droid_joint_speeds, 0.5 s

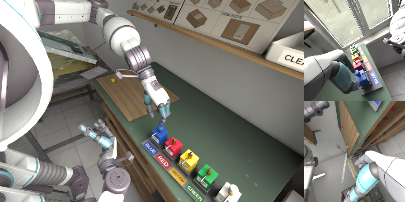R joints -6 44 -32 128 120 -39 37, 223 25 905, -29 82 49, 51 57 -64, 119, tips 21 -14 152, 30 130 154, 6 130 155. L joints 103 37 -105 129 55 -40 26, 458 -96 929, 2 -8 -100, -20 98 -8, 18, tips 22 -31 153, 23 -85 155, 9 -54 93. Torso joints 495. Base. Camera 171 -463 1395, 45 63 -63, 83 -56 3

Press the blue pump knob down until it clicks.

[0.00, 0.00, 0.00, 0.00, -0.01, 0.00, 0.00, 0.00, 0.000, 0.000, 0.000, 0.000, 0.000, 0.000, 0.000, 0.000, 0.000, -0.02, 0.03, 0.00, 0.01, -0.03, 0.03, 0.00, 0.85, 0.000, 0.000, 0.000, 0.000, 0.000, 0.000, 0.000, 0.000, 0.000, 0.000, 0.000, 0.000, 0.000]
